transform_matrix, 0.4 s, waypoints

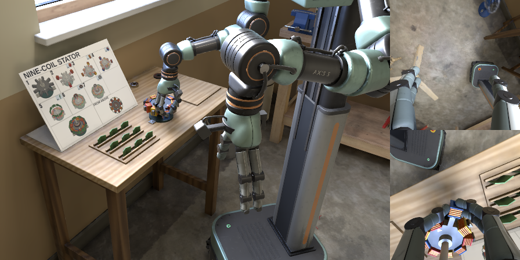R 415 -209 74, 5 -3 -100, 94 34 3, 14, tips 0 -18 145, 12 9 145, -12 19 147. L 465 547 375, 0 0 -100, 0 -100 0, 126, tips 0 75 145, 12 -74 147, -12 -74 147. Base. Camera 711 1053 835, -26 -80 -54, -96 29 4
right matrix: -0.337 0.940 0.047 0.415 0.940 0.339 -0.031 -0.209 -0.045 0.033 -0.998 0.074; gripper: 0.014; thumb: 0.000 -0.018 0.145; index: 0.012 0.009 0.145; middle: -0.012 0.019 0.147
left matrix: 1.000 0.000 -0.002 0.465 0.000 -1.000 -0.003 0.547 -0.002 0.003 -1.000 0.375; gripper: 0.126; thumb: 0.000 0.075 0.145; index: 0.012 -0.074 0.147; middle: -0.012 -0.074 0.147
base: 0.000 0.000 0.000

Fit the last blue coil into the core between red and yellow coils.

right matrix: -0.337 0.940 0.046 0.415 0.940 0.339 -0.031 -0.220 -0.045 0.033 -0.998 0.073; gripper: 0.000; thumb: 0.000 -0.011 0.143; middle: -0.012 0.008 0.144
left matrix: 1.000 0.000 -0.001 0.464 0.000 -1.000 -0.001 0.547 -0.001 0.001 -1.000 0.375
